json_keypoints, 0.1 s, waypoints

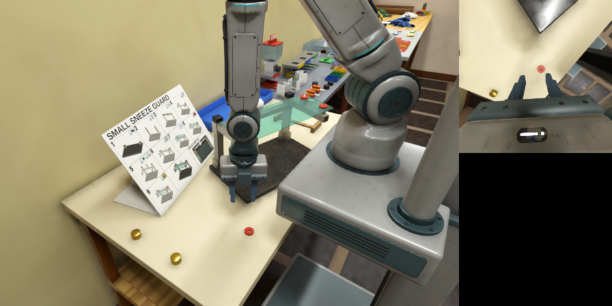R 281 185 117, 1 -1 -100, -78 -63 0, 42. Base. Camera -33 638 630, 51 -65 -56, -80 -61 -2
{"arm": {"points": [279.6, 185.5, 237.1, 304.9, 204.2, 117.2, 256.9, 165.4, 116.9]}, "base": [0.0, 0.0, 0.000]}

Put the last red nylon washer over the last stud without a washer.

{"arm": {"points": [257.9, 188.7, 186.3, 284.8, 206.0, 66.6, 232.7, 173.0, 66.0]}, "base": [0.0, 0.0, -0.001]}
